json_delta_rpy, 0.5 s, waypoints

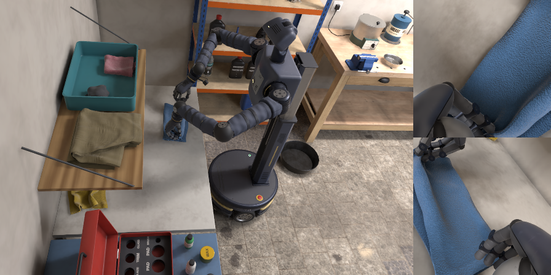R 497 -132 865, 0 0 -100, 86 51 0, 29, tips 15 25 124, 21 69 126, 4 69 125, -13 70 121, -27 72 109. L 535 127 836, -45 12 -89, -85 24 47, 0, tips 17 -36 126, 23 -52 126, 3 -50 125, -13 -47 122, -28 -49 109. Base. Camera 673 1385 2204, -16 -66 -73, -99 9 13

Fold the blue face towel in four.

{"right": {"position": {"x": 0.3, "y": 0.1, "z": 0.0}, "thumb": {"thumb_x": -0.4, "thumb_y": 0.7, "thumb_z": 0.6}, "index": {"index_x": -0.5, "index_y": 0.3, "index_z": -0.7}, "middle": {"middle_x": 0.0, "middle_y": 0.1, "middle_z": 0.0}, "ring": {"ring_x": 0.0, "ring_y": 0.1, "ring_z": 0.0}, "little": {"little_x": 0.1, "little_y": 0.1, "little_z": 0.0}}, "left": {"position": {"x": -0.2, "y": -0.4, "z": -6.2}, "rotation": {"roll": 0.2, "pitch": 0.2, "yaw": 0.4}, "thumb": {"thumb_x": 1.3, "thumb_y": -26.8, "thumb_z": -10.7}, "index": {"index_x": -2.8, "index_y": 13.9, "index_z": -5.8}, "middle": {"middle_x": 1.1, "middle_y": 5.1, "middle_z": -2.5}, "ring": {"ring_x": 0.0, "ring_y": -0.4, "ring_z": 0.0}, "little": {"little_x": 0.1, "little_y": 0.0, "little_z": 0.0}}, "base": {"forward": 0.1, "left": 0.0, "turn_left": 0.0}}
